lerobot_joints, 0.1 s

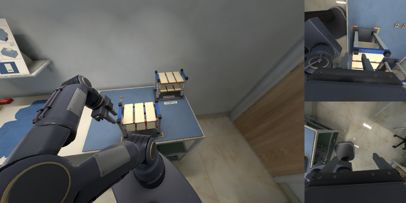R joints 11 3 18 82 -21 97 4, 389 -297 396, 0 0 -100, 0 -100 0, 110. L joints 39 -43 -38 117 -14 83 75, 34 407 276, 27 -15 -95, 50 87 0, 39. Torso joints 575. Base. Head 53 49. Camera 18 62 726, 40 53 -75, 80 -61 0
{"right_j1.pos": 11.1, "right_j2.pos": 3.5, "right_j3.pos": 17.8, "right_j4.pos": 81.6, "right_j5.pos": -21.1, "right_j6.pos": 97.0, "right_j7.pos": 4.5, "right_grip.pos": 100, "left_j1.pos": 38.5, "left_j2.pos": -43.3, "left_j3.pos": -37.9, "left_j4.pos": 117.4, "left_j5.pos": -13.8, "left_j6.pos": 83.4, "left_j7.pos": 75.4, "left_grip.pos": 36, "t1.pos": 575.0, "forward.pos": 0.0, "left.pos": 0.0, "turn_left.pos": 0.0, "pan.pos": 52.7, "tilt.pos": 48.7}

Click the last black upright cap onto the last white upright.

{"right_j1.pos": 11.1, "right_j2.pos": 3.5, "right_j3.pos": 17.8, "right_j4.pos": 81.7, "right_j5.pos": -21.1, "right_j6.pos": 97.0, "right_j7.pos": 4.5, "right_grip.pos": 100, "left_j1.pos": 38.8, "left_j2.pos": -46.0, "left_j3.pos": -40.1, "left_j4.pos": 109.8, "left_j5.pos": -15.9, "left_j6.pos": 92.6, "left_j7.pos": 71.4, "left_grip.pos": 64, "t1.pos": 575.0, "forward.pos": -0.3, "left.pos": 0.0, "turn_left.pos": 0.0, "pan.pos": 52.6, "tilt.pos": 48.7}
